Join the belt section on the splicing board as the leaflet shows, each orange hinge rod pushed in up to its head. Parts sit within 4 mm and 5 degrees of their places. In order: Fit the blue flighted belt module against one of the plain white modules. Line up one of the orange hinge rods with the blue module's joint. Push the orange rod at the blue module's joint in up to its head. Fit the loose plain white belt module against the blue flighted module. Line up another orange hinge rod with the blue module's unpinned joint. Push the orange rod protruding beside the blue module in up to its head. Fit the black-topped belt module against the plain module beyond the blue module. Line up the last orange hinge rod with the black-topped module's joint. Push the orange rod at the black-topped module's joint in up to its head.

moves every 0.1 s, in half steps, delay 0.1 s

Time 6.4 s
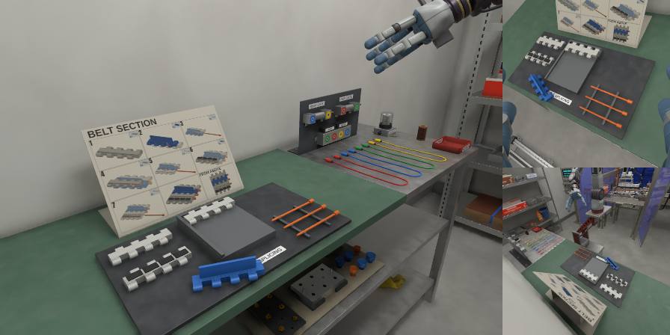C523 R566508434419556517535522591126t518426647i518574647m482574647r482426647e662414363

hold
B505500495
B518500483
B534500468
B546501457
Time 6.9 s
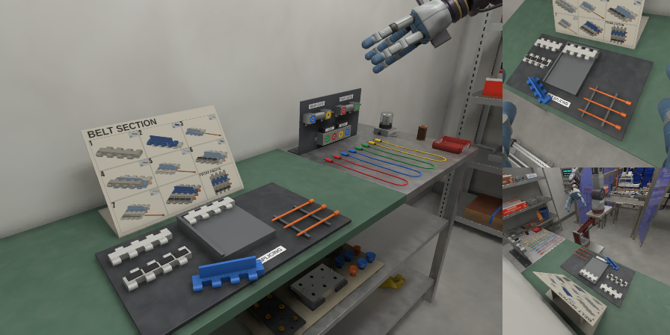C523 R563508436420556522540523589126t518426647i518574647m482574647r482426647e656414361

B550503453
B545504457
B532504469
B515502485
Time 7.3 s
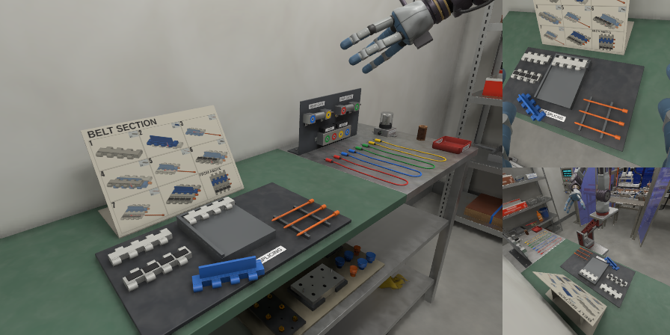C523 R557508439423556530549522584126t518426647i518574647m482574647r482426647e640414354

hold
hold
hold
hold
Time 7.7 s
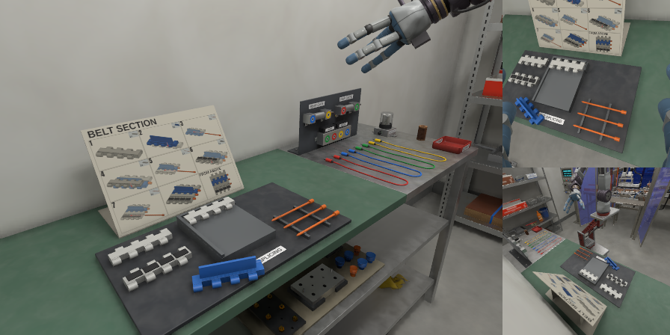C523 R558508439423556531550522584126t518426647i518574647m482574647r482426647e639414354

hold
hold
R489512491502496500500t500501500i500499500m500499500r500501500
R474528481502492498500t500505500i500495500m500495500r500505500
R454548469504486496500t500508500i500492500m500492500r500508500
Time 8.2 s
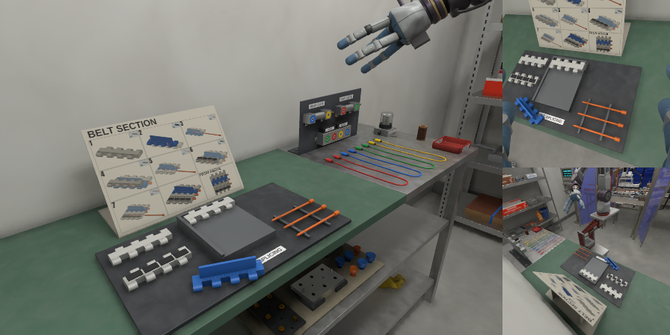C523 R556509438423556530548522585126t518427647i518573647m482573647r482427647e638414355

R445560460504482496500t500510500i500490500m500490500r500510500
R439568455506480495500t500510500i500490500m500490500r500510500
R436568453506480495500t500508500i500489500m500489500r500511500
R434568453506480495500t500506500i500489500m500489500r500511500
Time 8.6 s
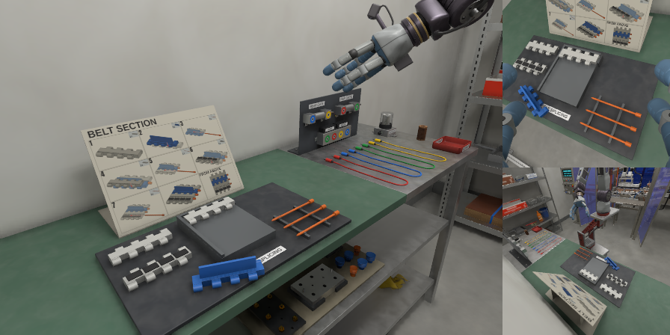C523 R544522429421558522538517591106t518439647i518561647m482561647r482439647e629417365

R436568453506480495500t500505500i500489500m500489500r500511500
R436568453506478495500t500506500i500489500m500489500r500511500
R436568453504478496500t500507500i500489500m500489500r500511500
R436568453503480494500t500508500i500489500m500489500r500511500
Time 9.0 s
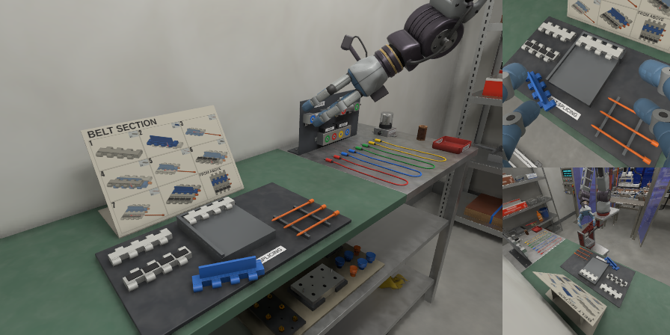C523 R530537419421560512524512596086t518446647i518548647m482548647r482452647e615422373

R436568453506480495500t500508500i500489500m500489500r500511500
R435568455506480495500t500508500i500489500m500489500r500511500
R437570455506480495500t500509500i500488500m500488500r500512500
R436568453506480495500t500509500i500488500m500488500r500512500
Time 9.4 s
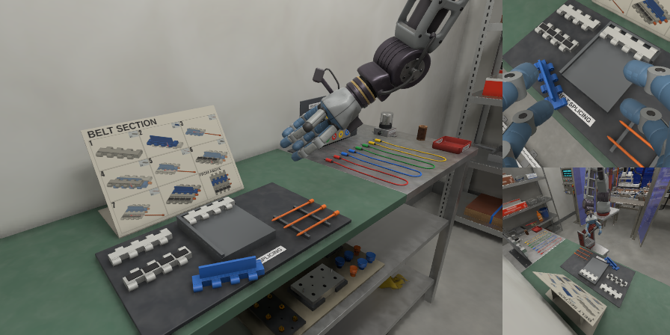C523 R516551409422563503510508599063t518456647i518535647m482535647r482465647e599430379

R437568455504480496500t500509500i500488500m500488500r500512500
R437570455504480496500t500510500i500488500m500488500r500512500
R437570455506480495500t500511500i500494500m500494500r500506500
R436570453506480495500t500511499i500495499m500495499r500505499
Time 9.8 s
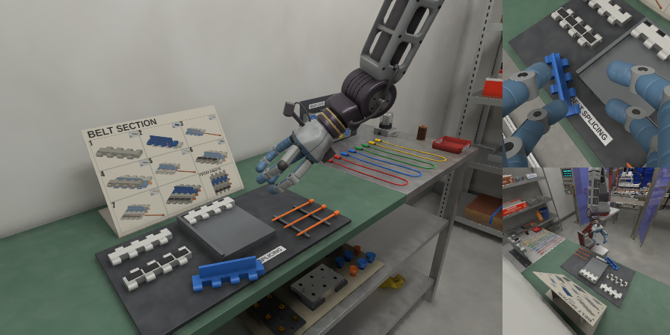C523 R503567399425566494496505600038t518468647i518522647m482522647r482478647e583441381

R437570455506480495500t500511499
R439570457506480495500t500506500
R441566458504482496500t500505500i500499500m500499500r500501500
R456554469504486496500t500501499i500497499m500497499r500503499
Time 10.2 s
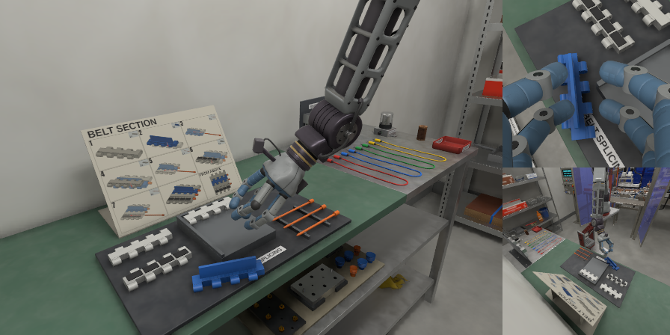C523 R489581389429569486482501598024t518479647i518519646m482519646r482481646e569454380

R471540479502490498500t500507497i500488496m500488496r500512496
R487520489t500501500i500499500m500499500r500501500
Rt500505499i500494498m500494498r500506498
Rt500497502i500506502m500506502r500494502
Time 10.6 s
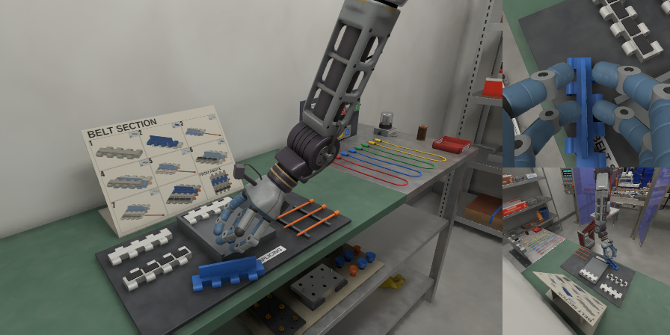C523 R484589385431570483476500597014t518483645i518513645m482513645r482487645e565459379

Rt500499501
R500502500
R496514498
R492530497502500500500
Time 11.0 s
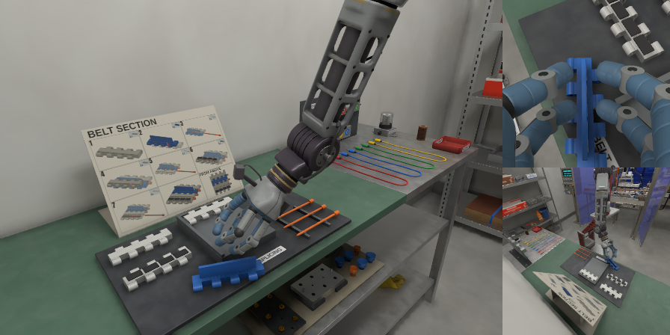C523 R484589385431570483476500597019t518482646i518517646m482517646r482483646e564460379

R489540495
R491544493
R491540495
R494532497
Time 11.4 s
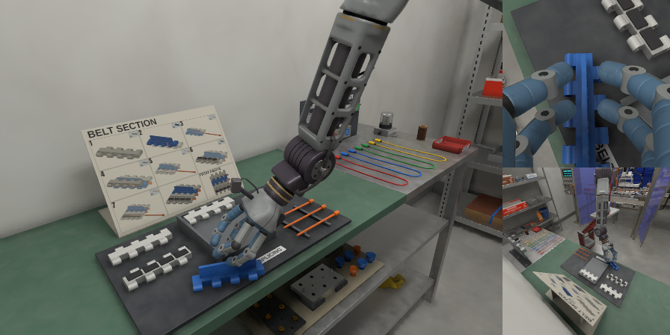C523 R482597384431570483476500597019t518482646i518518646m482518646r482483646e559467380

R498522498
R500514500
hold
hold
